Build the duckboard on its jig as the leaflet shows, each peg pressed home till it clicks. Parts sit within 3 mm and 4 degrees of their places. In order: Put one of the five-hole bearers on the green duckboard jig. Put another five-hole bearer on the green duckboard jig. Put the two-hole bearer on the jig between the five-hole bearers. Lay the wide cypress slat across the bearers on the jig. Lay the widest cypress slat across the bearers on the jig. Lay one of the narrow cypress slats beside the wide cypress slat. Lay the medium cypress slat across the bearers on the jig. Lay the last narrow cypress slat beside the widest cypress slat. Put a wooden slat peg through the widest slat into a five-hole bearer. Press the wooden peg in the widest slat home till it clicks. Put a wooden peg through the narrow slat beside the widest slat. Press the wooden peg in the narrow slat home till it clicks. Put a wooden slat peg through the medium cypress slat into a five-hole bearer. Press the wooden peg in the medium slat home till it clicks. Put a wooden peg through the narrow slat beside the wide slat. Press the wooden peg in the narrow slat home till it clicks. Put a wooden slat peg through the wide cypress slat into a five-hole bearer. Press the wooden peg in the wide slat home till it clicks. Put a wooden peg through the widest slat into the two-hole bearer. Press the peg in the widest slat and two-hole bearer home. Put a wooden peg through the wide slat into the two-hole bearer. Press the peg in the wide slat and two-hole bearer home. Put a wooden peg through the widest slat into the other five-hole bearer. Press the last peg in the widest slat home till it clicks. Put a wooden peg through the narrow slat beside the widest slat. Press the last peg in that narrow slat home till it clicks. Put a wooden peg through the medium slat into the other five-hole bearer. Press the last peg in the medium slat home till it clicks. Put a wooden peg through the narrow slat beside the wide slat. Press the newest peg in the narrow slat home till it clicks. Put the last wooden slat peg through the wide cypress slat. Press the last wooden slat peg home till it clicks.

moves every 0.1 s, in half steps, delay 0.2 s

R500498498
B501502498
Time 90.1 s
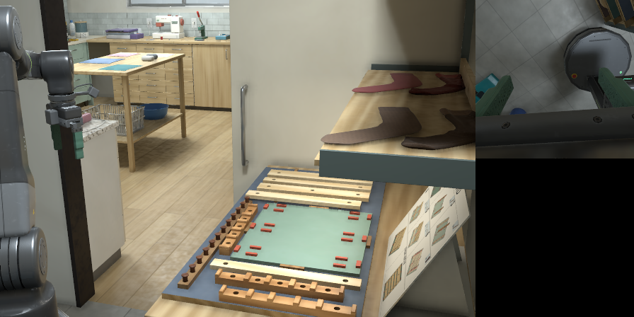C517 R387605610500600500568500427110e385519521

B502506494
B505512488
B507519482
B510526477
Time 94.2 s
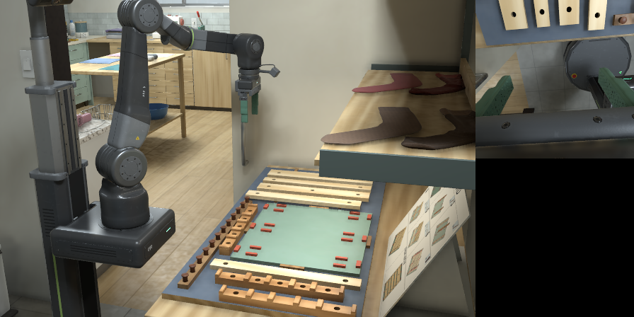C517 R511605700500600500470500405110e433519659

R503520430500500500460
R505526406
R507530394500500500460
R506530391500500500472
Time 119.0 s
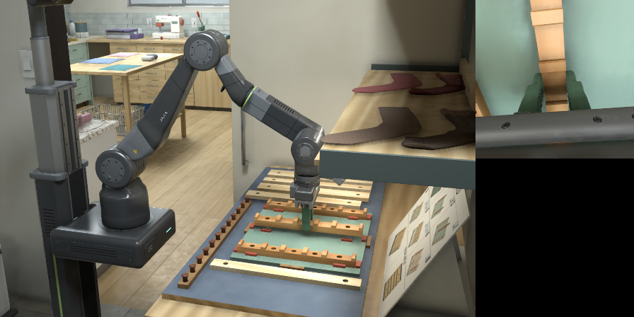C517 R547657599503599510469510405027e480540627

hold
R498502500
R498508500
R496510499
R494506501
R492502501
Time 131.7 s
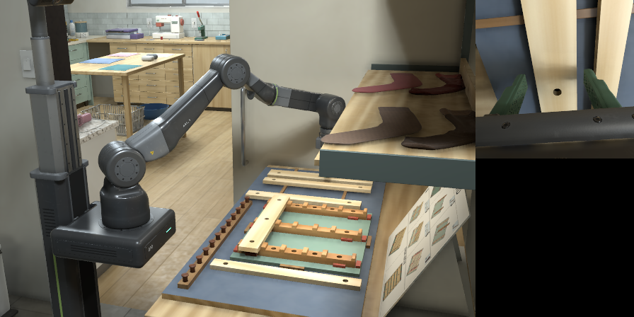C517 R578656704500600500469500405072e495563682

R498520498
R498526498
R498520500
R498510500500500500460
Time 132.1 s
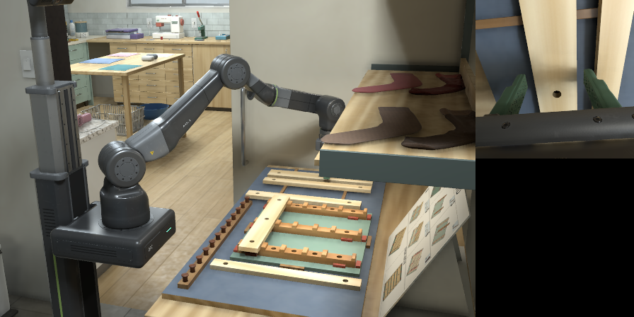C517 R578660704500600500469500405072e496565683

R496502499500500500460
R498498498500500500460
R498498498
hold
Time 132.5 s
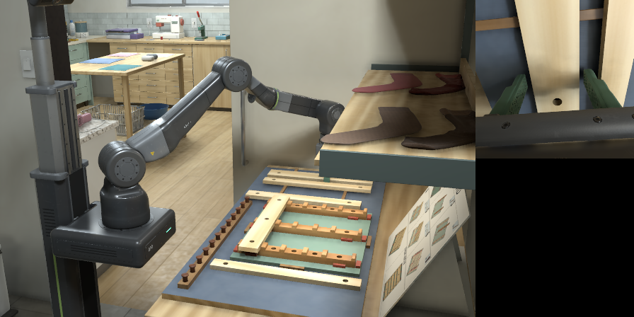C517 R578662704500600500469500405072e496565683

R498498500500500498460
R498498500500500498490
R498498500500500500490
R496490497500498500490
R497474493
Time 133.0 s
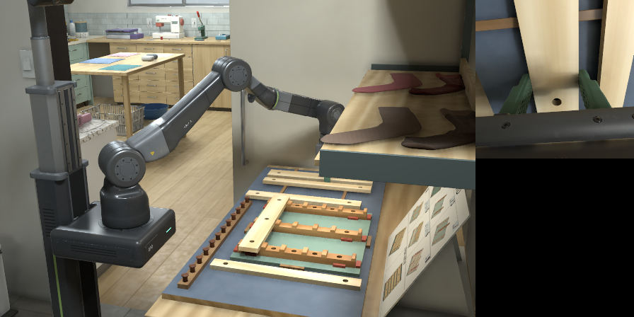C517 R578662704500600500469500405057e496565683

R497458469500488498500
R497448431500472500500
R495456396500458500500
R494476373500448500500
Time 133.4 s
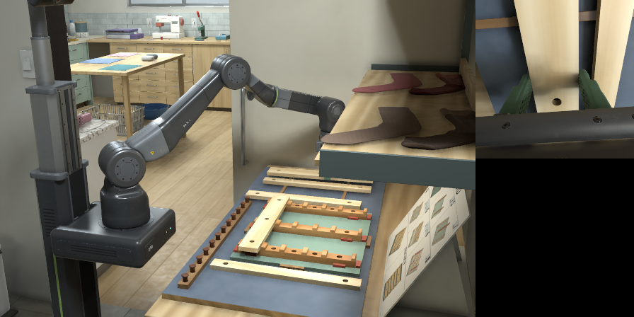C517 R578656700500600500476500403057e494560678

R494492365500444500500
R492496363500444502500
R492498363500442500500
R494498363498442500500
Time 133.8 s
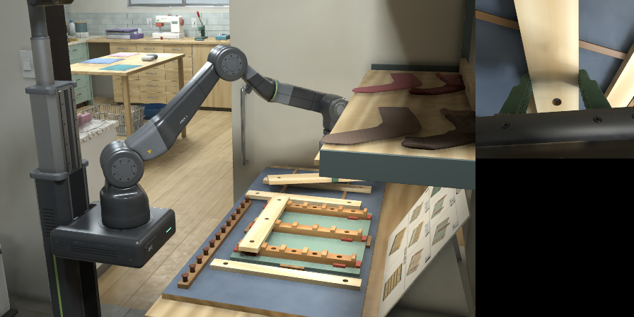C517 R577652673500600501515501401057e493553664

R494498363498442500500
R494498363498442500500
R494496363500442500500
R492496363500444500500
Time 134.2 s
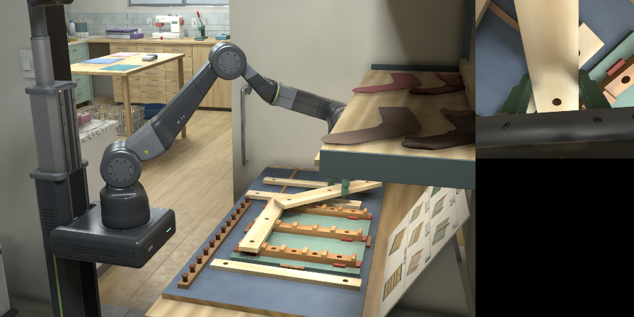C517 R576652643500600500555500417057e494551649

R494498363498444500500
R494498365498442500500
R493498383500450500500
R494498414500464500500
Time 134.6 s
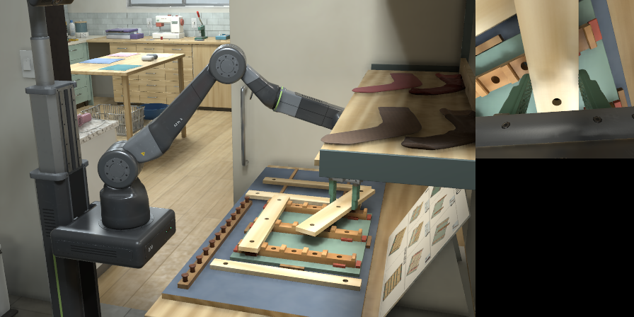C517 R575652614500600500585500447057e495553635

R496496451498478500500
R499496482
R498498498
hold
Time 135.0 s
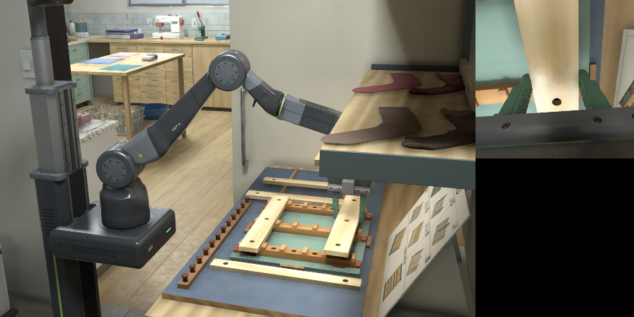C517 R574652597500600500595500469057e495554628

hold
R500506502
R499512504
R497516504
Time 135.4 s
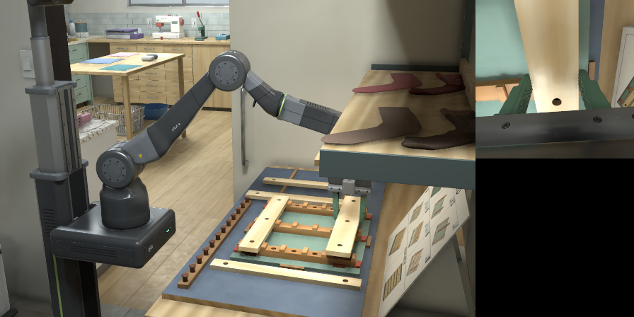C517 R574652597500600500595500469057e496555628

R498516502
R498514500
R498510500
R498504500
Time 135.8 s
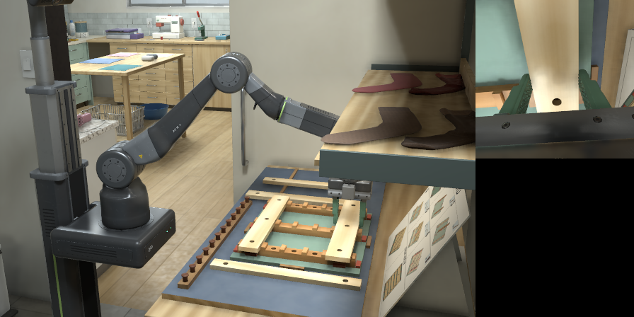C517 R574656598500600500595500469057e497556628

hold
hold
R498502500500500500510
R498502500500500500505
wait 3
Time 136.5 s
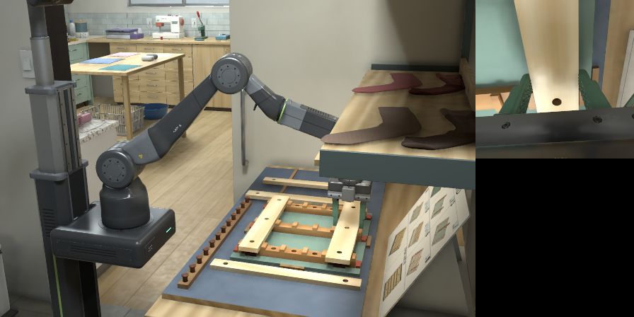C517 R574657598500600500595500469057e497556628

hold
R498490502
R498478502
R499472504
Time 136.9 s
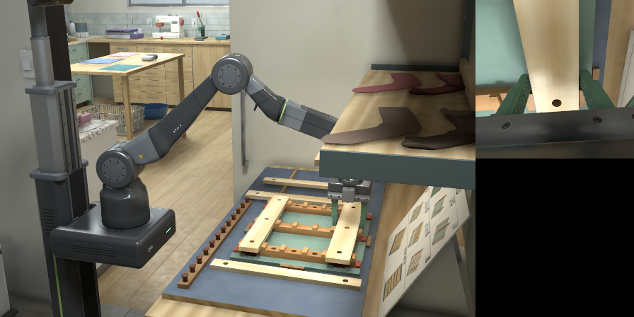C517 R574657598500600500595500469062e497556628

R498474510500504500500
R496484536500518500486
R496492572500538500500
R497496605500552500500
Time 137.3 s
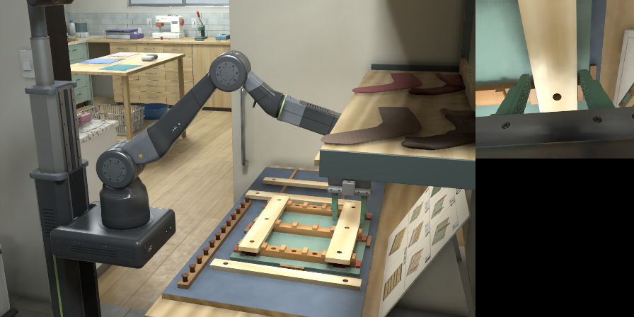C517 R574652599500600500594500466062e495554631

R494498623500560500500
R495500629500564500500
R495498629502566500500
R495500629502568500500
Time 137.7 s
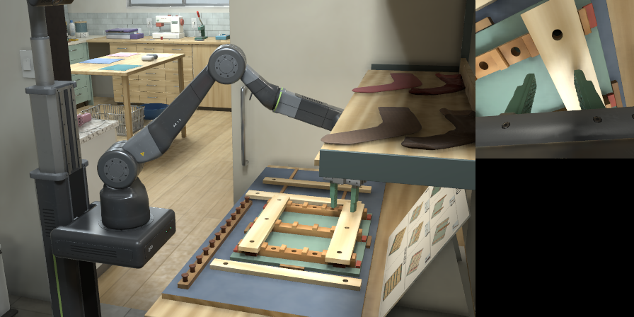C517 R574652623500600499574500432048e493550643

R495498631500568498500
R495500631500566500500
R493500629502566500500
R496506627502566500500
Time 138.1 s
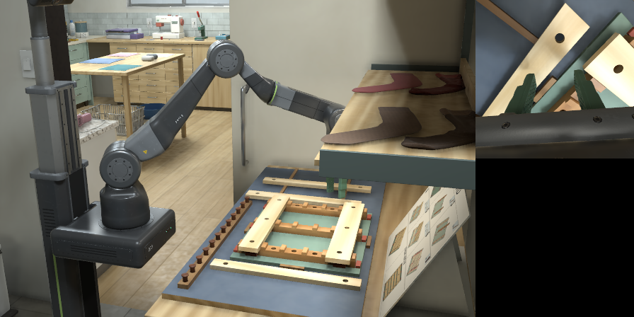C517 R573652651500600499532499405048e491549657

R496514627500566498500
R494518610500556498500
R495516578502542500500
R497510542502526500500
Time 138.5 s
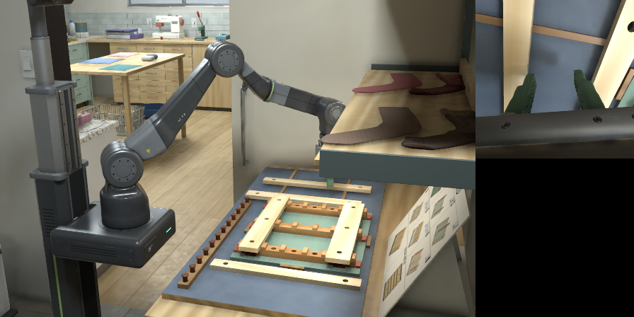C517 R573654679500600499484499401048e491553671

R497504516
hold
hold
hold
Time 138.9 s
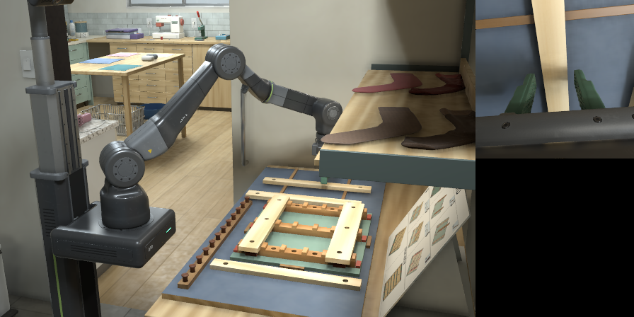C517 R573656687500600500469500405048e491555673

hold
hold
R496496497
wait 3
R498514498
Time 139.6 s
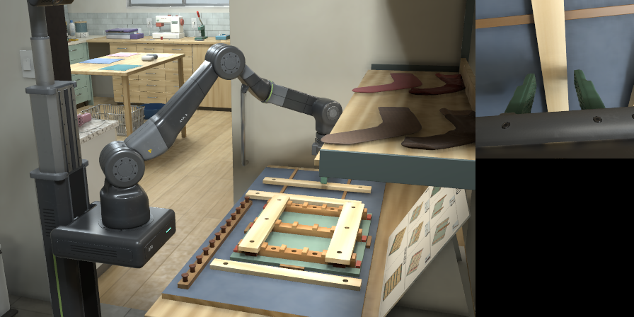C517 R572656687500600500469500405048e491554673

R498526498
R498526500
R498516500500500500460
R496506499500500500460
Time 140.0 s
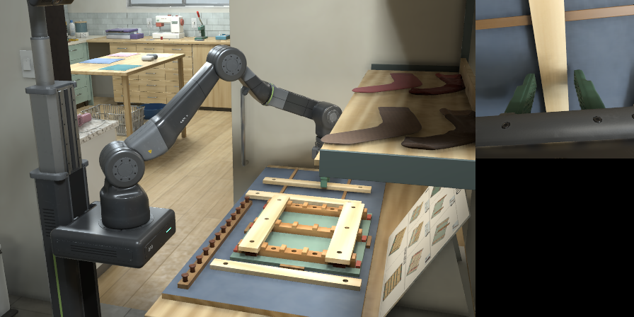C517 R573661687500600500469500405048e493556674

R498500498500500500460
R498498498500500498460
R498498500500500498490
R498498500500500500490
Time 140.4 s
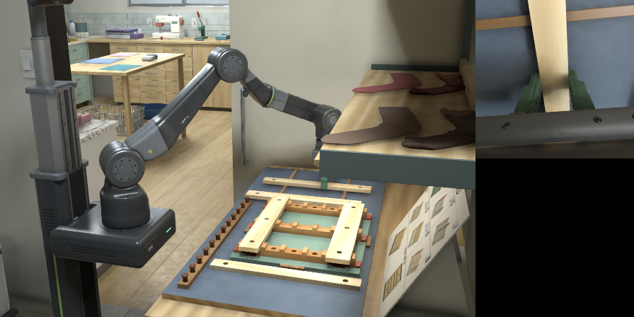C517 R573662687500600500469500405033e493557674

R498496500500500500490
R497484495
R492468489500494500500
R480454460500478500500
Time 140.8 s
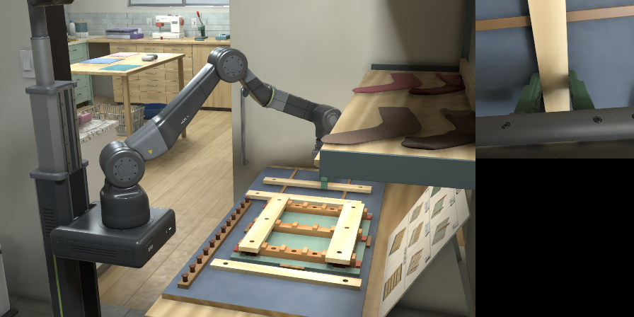C517 R572661687500600500469500405033e493556674

R465448429500460500500
R453462403502446500500
R445482390500436500500
R442496383500432500500
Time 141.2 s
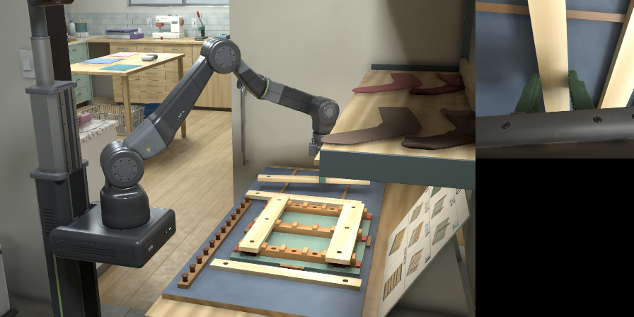C517 R566652673500600500496500400033e486546666

R442498383498432500500
R442498383498432502500
R442498383498432502500
R442498383500432500500
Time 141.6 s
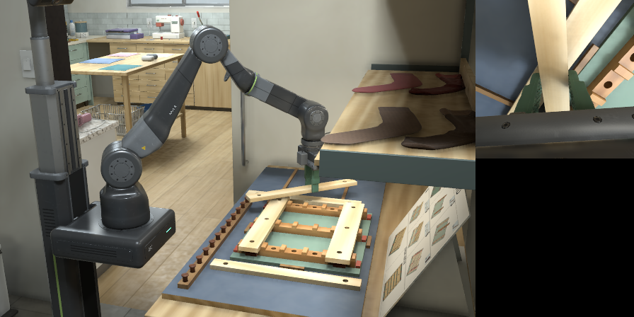C517 R554652648500600500545500411033e479538653

R444498383500432500500
R444498385498432500500
R445498392498436500500
R457498414500450500500
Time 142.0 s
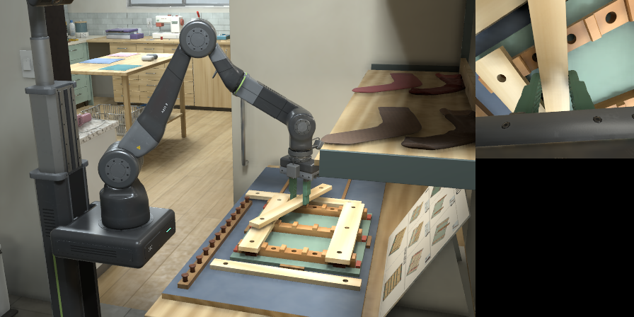C517 R542652623500600500583500444033e473533642

R471500443500466502500
R486500473498482502500
R495498493
hold
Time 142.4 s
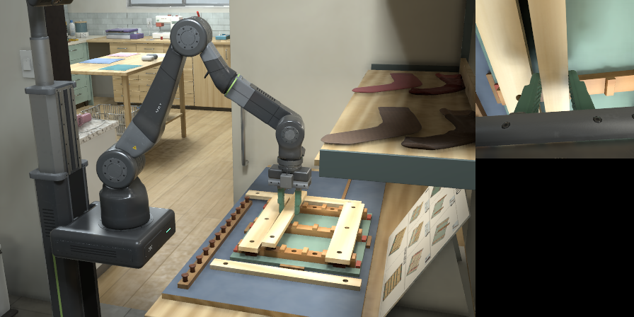C517 R535652610500600500595501469033e470532636

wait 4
R500500502
hold
hold
hold
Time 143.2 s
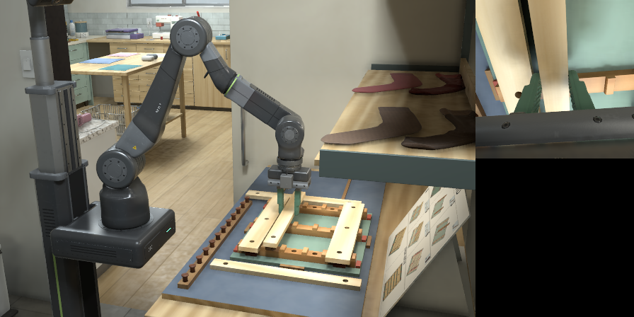C517 R535652610500600500595500469033e470532636

R498512500
R498526500
R498526500
R498516500
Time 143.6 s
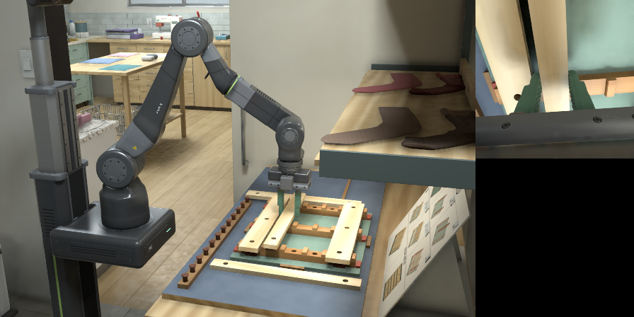C517 R535655610500600500595500469033e472533635

hold
hold
R498502502500500500510
R498502502500500500505
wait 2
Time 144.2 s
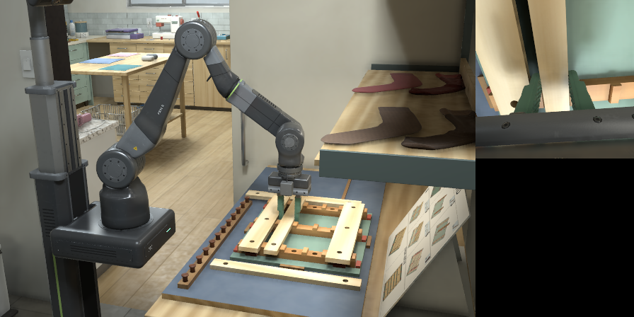C517 R535657610500600500595500469033e473534635

R498498500
R496484499
R496474499
R498474502
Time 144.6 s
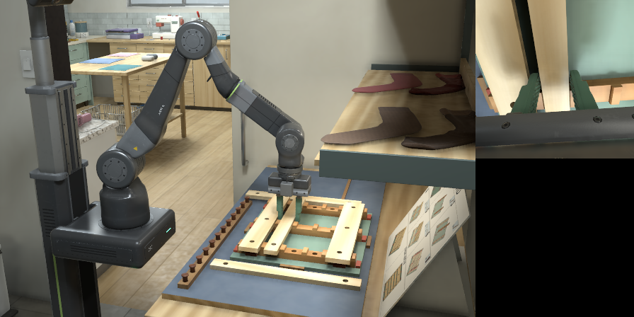C517 R535657610500600500595500469038e473534635

R501482508500506500518
R504490527500524500500
R505496545500542500500
R508498564500556500500
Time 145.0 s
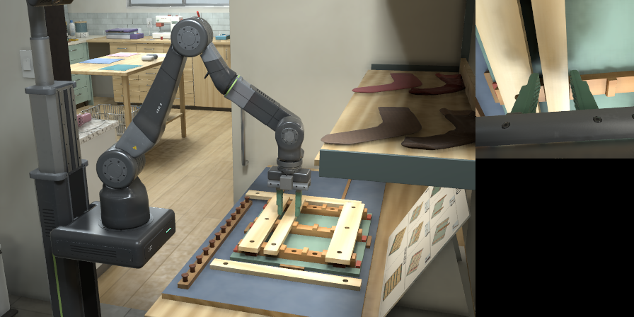C517 R535652611500600500594500465038e470532637

R508498574500566500500
R510498579500570500500
R510498579500572498500
R510500577500572498500
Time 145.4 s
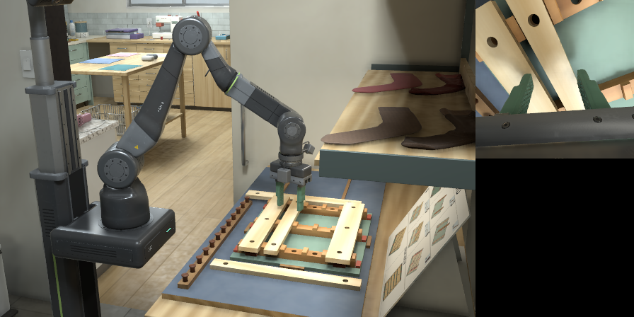C517 R537652625500600500570500429056e470532644

R510500577502572500500
R512498577502572500500
R510498577500570500500
R508500574500568500500
